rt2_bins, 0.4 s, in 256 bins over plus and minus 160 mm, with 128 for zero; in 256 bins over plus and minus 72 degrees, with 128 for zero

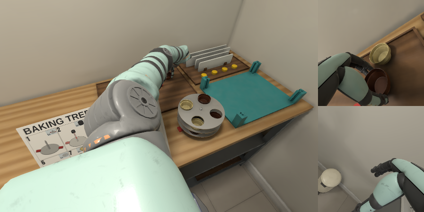R 402 -541 383, 0 0 -100, 100 0 0, 81, tips 13 -10 103, 18 89 104, 3 90 105. L 364 755 42, 0 1 -100, 43 -90 0, 52, tips 13 -7 105, 18 -71 105, 3 -72 105. Base. Head 67 48. Camera 37 73 611, 24 61 -75, 92 -39 -3

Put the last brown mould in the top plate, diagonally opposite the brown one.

0 128 128 128 128 128 128 0 128 128 128 128 128 128 128 128 128 124 100 169 128 128 128 136 128 128 128 128 128 128 128 129 128 128 128 128 128 128
